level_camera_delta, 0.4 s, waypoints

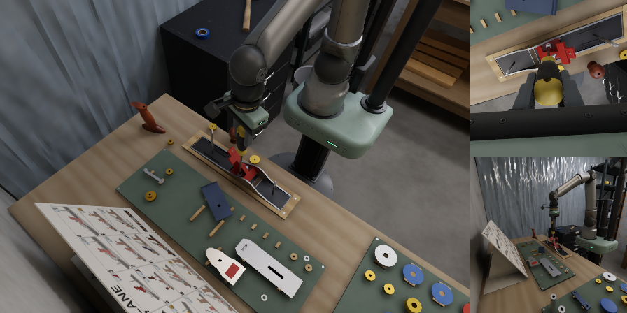R 36 615 494, 0 100 0, -60 0 80, 31. Base. Camera 1639, 2 82 57, 100 -3 0

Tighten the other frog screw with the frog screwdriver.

R501500498499599500491 B500500500
